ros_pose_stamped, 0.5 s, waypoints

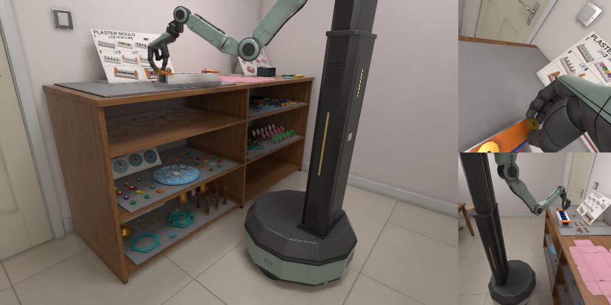R 644 387 979, 0 0 -100, 88 48 0, 16, tips 13 39 148, 31 73 149, 8 75 150, -14 49 72. Base. Camera -508 1182 1045, 61 -71 -35, -75 -66 2
pose: {position: {x: 0.6435, y: 0.3870, z: 0.9793}, orientation: {x: -0.511, y: -0.859, z: -0.001, w: 0.002}}
gripper: {position: 0.0164}
thumb: {thumb_x: 0.0132, thumb_y: 0.0389, thumb_z: 0.1477}
index: {index_x: 0.0310, index_y: 0.0734, index_z: 0.1491}
middle: {middle_x: 0.0078, middle_y: 0.0755, middle_z: 0.1505}
ring: {ring_x: -0.0137, ring_y: 0.0488, ring_z: 0.0719}
base: {forward: 0.0000, left: 0.0000, turn_left: 0.000}

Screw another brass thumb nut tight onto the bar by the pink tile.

pose: {position: {x: 0.6446, y: 0.3859, z: 0.9799}, orientation: {x: -0.654, y: -0.757, z: -0.001, w: 0.000}}
gripper: {position: 0.0006}
thumb: {thumb_x: 0.0276, thumb_y: 0.0710, thumb_z: 0.1353}
index: {index_x: 0.0280, index_y: 0.0604, index_z: 0.1447}
middle: {middle_x: 0.0068, middle_y: 0.0571, middle_z: 0.1426}
ring: {ring_x: -0.0137, ring_y: 0.0510, ring_z: 0.0681}
base: {forward: 0.0001, left: 0.0000, turn_left: -0.001}
